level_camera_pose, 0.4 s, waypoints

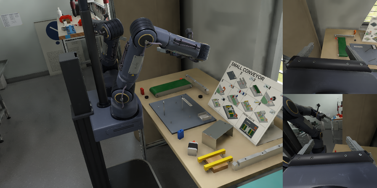R 100 375 1195, -61 7 79, 79 5 61, 110. L -172 376 1532, 80 50 34, 35 7 -93, 110. Base. Camera 789, -5 47 88, 99 11 0
R525594549439507579579505561110 L457594633580550534535507407110 B500500500

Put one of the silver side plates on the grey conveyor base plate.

R525594548439507579579505561110 L457594632580550534535507407110 B502512504
